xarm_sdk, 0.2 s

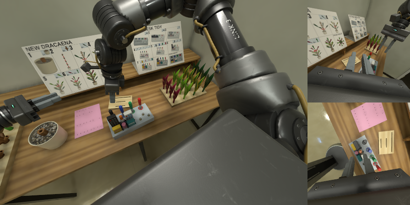R 481 -52 289, 8 25 -96, 95 -31 0, 27. L 566 143 326, 34 -92 -21, -94 -35 0, 19. Base. Head -32 52. Camera 114 -40 659, 52 -33 -79, -53 -85 0
right.set_servo_cartesian([481.0, -52.2, 289.2, 179.9, -15.2, 72.2])
right.set_gripper_position(207)
left.set_servo_cartesian([566.0, 143.3, 326.4, -179.8, -77.8, -69.7])
left.set_gripper_position(144)
base.move(0.0, 0.0, 0.0)
head.move(-31.9, 51.9)

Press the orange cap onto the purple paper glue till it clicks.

right.set_servo_cartesian([479.1, -55.4, 311.8, 180.1, -15.1, 72.2])
left.set_servo_cartesian([566.4, 143.4, 326.5, -179.8, -77.8, -69.7])
base.move(-0.2, 0.0, 0.0)
